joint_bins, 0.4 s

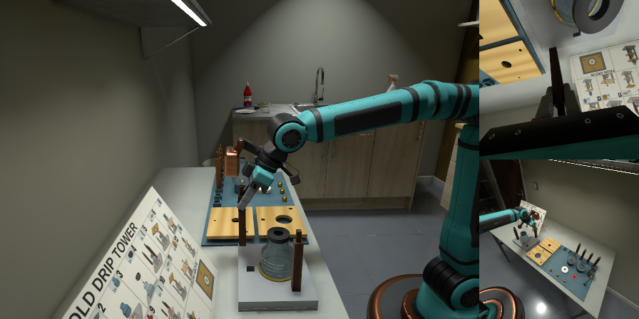R joints -20 0 100 -5 50 10, 733 224 189, 49 10 -86, -21 98 0, 19. Camera 586 912 562, 20 -92 -33, -98 -21 -2

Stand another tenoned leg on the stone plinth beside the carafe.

110 128 132 116 127 151 26
